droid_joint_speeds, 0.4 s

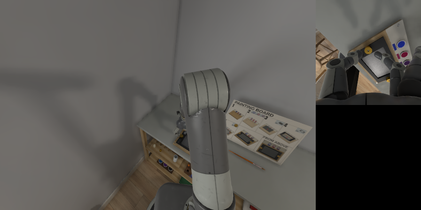R joints -29 28 -27 120 8 42 44, 518 41 75, 1 -2 -100, 42 -91 2, 33, tips 0 -29 176, 30 125 157, 0 27 178, -30 124 157. Torso joints 733. Base. Camera 22 166 808, 73 9 -68, 12 -99 0

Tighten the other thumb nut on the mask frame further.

[0.06, 0.09, 0.06, 0.00, 0.09, -0.11, -0.03, 0.93, 0.000, 0.026, -0.006, 0.000, -0.014, 0.011, 0.000, -0.036, -0.011, 0.000, -0.016, 0.014, 0.000, 0.000, 0.000, 0.000]
